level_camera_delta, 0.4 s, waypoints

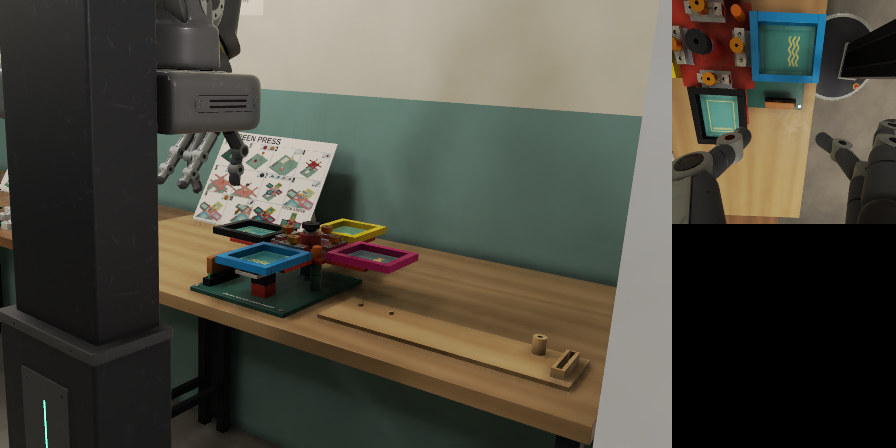R -239 232 1374, 1 100 0, -56 0 -83, 87, tips 0 -57 176, 30 121 160, 0 54 178, -30 124 158. Base. Camera 1267, 1 22 97, 100 -5 0

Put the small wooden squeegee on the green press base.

R495471498499500500501t500500500i500504496m500500500r500500500 B500500500
